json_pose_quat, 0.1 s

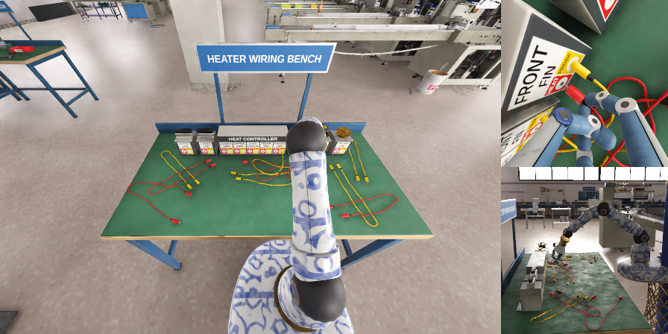R 684 -111 43, 43 1 -90, -90 -4 -43, 15, tips 0 27 100, 9 4 144, -8 4 143. Base. Head 0 49. Camera 18 151 711, 66 0 -75, 0 -100 0
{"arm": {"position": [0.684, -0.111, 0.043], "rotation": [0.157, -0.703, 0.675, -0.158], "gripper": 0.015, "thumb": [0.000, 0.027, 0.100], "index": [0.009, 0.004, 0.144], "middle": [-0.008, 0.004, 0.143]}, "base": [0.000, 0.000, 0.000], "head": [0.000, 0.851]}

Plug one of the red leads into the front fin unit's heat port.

{"arm": {"position": [0.686, -0.111, 0.044], "gripper": 0.000, "index": [-0.002, 0.003, 0.138], "middle": [0.004, 0.002, 0.137]}}
